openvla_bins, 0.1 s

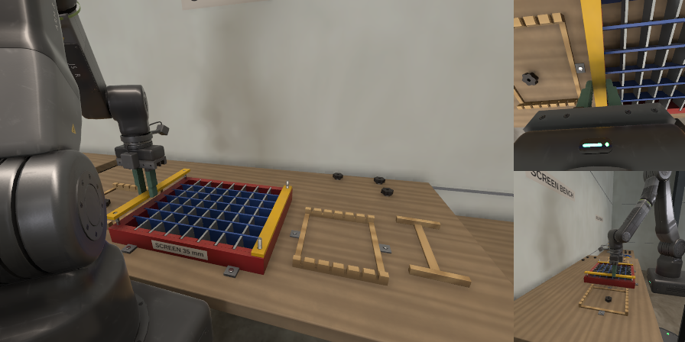R -284 52 636, 2 93 36, 95 9 -29, 24. Base. Camera 345, -2 -93 -36

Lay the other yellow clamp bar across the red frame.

128 132 129 128 128 128 0 128 128 128
